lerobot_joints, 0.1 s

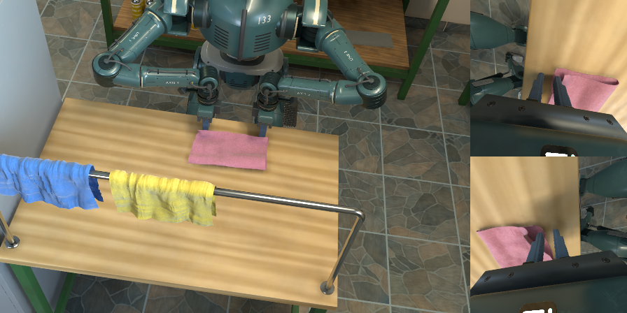R joints 78 33 -98 134 70 -87 12, 287 -83 822, 7 0 -100, -100 0 -7, 19. L joints 90 36 -110 137 72 -78 14, 276 106 822, 6 0 -100, 100 -1 6, 20. Torso joints 334. Base. Camera 1475 49 2210, -61 -1 -79, -11 99 7
{"right_j1.pos": 78.4, "right_j2.pos": 33.0, "right_j3.pos": -97.5, "right_j4.pos": 133.6, "right_j5.pos": 69.6, "right_j6.pos": -87.3, "right_j7.pos": 11.8, "right_grip.pos": 18, "left_j1.pos": 90.1, "left_j2.pos": 35.6, "left_j3.pos": -109.5, "left_j4.pos": 137.3, "left_j5.pos": 72.3, "left_j6.pos": -77.6, "left_j7.pos": 13.7, "left_grip.pos": 18, "t1.pos": 333.8, "forward.pos": 0.0, "left.pos": 0.0, "turn_left.pos": 0.0}

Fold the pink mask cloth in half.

{"right_j1.pos": 78.0, "right_j2.pos": 32.7, "right_j3.pos": -97.7, "right_j4.pos": 134.8, "right_j5.pos": 69.5, "right_j6.pos": -87.8, "right_j7.pos": 13.2, "right_grip.pos": 18, "left_j1.pos": 89.8, "left_j2.pos": 35.5, "left_j3.pos": -109.5, "left_j4.pos": 138.3, "left_j5.pos": 72.3, "left_j6.pos": -77.8, "left_j7.pos": 14.8, "left_grip.pos": 18, "t1.pos": 333.8, "forward.pos": 0.0, "left.pos": 0.0, "turn_left.pos": 0.0}
